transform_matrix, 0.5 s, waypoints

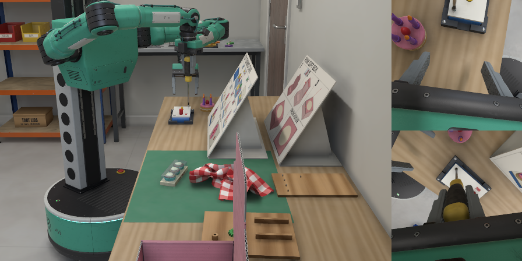R 528 58 185, 0 -1 -100, 100 -5 0, 29. L 452 126 69, 29 -40 -87, -81 -59 0, 85. Base. Camera 1686 -1381 582, -58 74 -34, 79 61 -1
right matrix: 0.047 0.999 0.000 0.528 0.999 -0.047 -0.006 0.058 -0.006 0.001 -1.000 0.185; gripper: 0.029
left matrix: 0.515 -0.806 0.292 0.452 -0.697 -0.592 -0.404 0.126 0.499 0.004 -0.867 0.069; gripper: 0.085
base: 0.000 0.000 0.000

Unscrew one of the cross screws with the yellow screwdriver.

right matrix: 0.443 0.896 -0.002 0.531 0.896 -0.443 -0.009 0.047 -0.009 0.002 -1.000 0.203; gripper: 0.001
left matrix: 0.515 -0.806 0.292 0.452 -0.697 -0.592 -0.404 0.125 0.499 0.004 -0.867 0.069
